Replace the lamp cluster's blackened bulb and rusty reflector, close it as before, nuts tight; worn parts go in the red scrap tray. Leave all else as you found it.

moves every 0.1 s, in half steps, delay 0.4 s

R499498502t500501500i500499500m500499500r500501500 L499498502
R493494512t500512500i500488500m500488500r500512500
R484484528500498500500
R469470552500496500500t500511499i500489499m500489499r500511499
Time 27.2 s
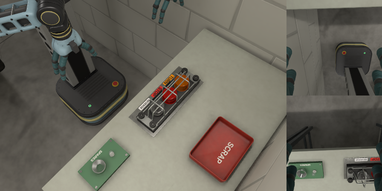C560 R438665373500600500569500572111t519434631i519566631m481566631r481434631e362619371 L518683451500600500431500427112t519566631i519434631m481434631r481566631e491655517

R456456577500494500500t500511499i500490499m500490499r500510499
R446448594500494500500t500512500i500489500m500489500r500511500
R443444602500494500500t500513500i500488500m500488500r500512500
R447450593t500513500i500488500m500488500r500512500
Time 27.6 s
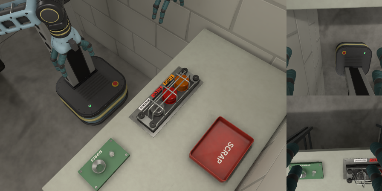C560 R437664375500600500569500573094t519445631i519556632m481556632r481444632e362619371 L519683450500600500431500427112t519566631i519434631m481434631r481566631e491655517

R459460576502496501500t500512500i500488500m500488500r500512500
R472474551t500505500i500489500m500489500r500511500
R484486528t500504500i500495500m500495500r500505500
Ri500495500m500495500r500505500
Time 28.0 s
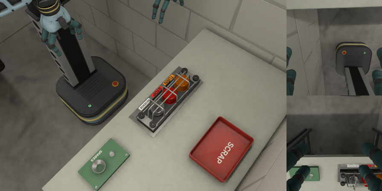C560 R429656390501600499566500575067t519460631i519543631m481543631r481457631e357617370 L518683451500600500431500427112t519566631i519434631m481434631r481566631e491655517

Rt500508499i500489498m500489498r500511498
Rt500502500i500497500m500497500r500503500
Rt500499500
Ri500503501m500503501r500497501
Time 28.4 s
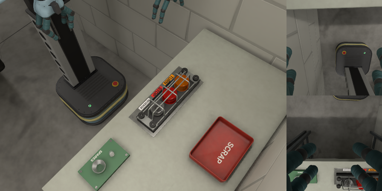C560 R425651398500600500565500576048t519468631i519533631m481533631r481467631e356615370 L519683451500600500431500427112t519566631i519434631m481434631r481566631e491655517

Ri500502500m500502500r500498500
R498498503
hold
hold
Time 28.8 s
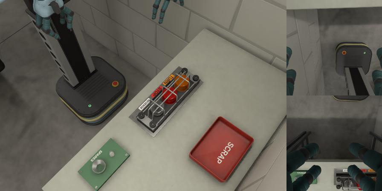C560 R425651398500600500565500576041t519471631i519528631m481528631r481472631e356615370 L519683450500600500431500427112t519566631i519434631m481434631r481566631e491655517

R498498503
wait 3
L497498500500502500500
L493494492498512499500
L485484477496532499500
L475472457493556500500e514478478
L465460440491582498500e521464471
L454452427490606497500e527452463
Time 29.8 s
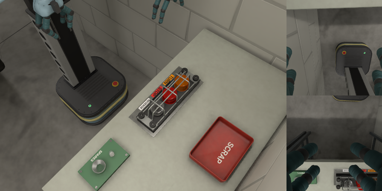C560 R425651399500600500565500576043t519470631i519530631m481530631r481470631e356615370 L519683451500600500431500427112t519566631i519434631m481434631r481566631e491655517

L444444421488626496500e528444458
L435438420489644495500e529434454
L428434422490656493500e527424453
L425434430493664490500e527412453
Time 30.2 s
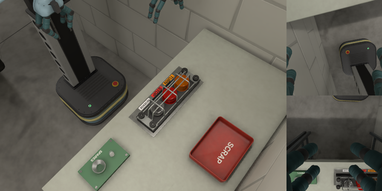C560 R425651399500600500565500576043t519470631i519530631m481530631r481470631e356615370 L515679444500600497415499448112t519566631i519434631m481434631r481566631e493652514

L425436443495668489500e523406455
L430442456498666489500e520402463
L441448469503662490500e515398466
L450454481504652491500e510398473
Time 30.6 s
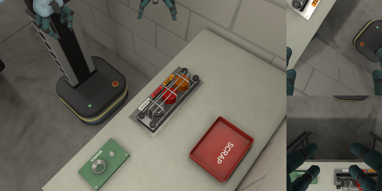C560 R425651399500600500565500576043t519470631i519530631m481530631r481470631e356615370 L505670431499600492403501522112t519566631i519434631m481434631r481566631e498642507

L463460490506640492500e505402479
L472464497506624495500e502414484
L483470503506606495500e497422488
L488474506507588498500e496434495
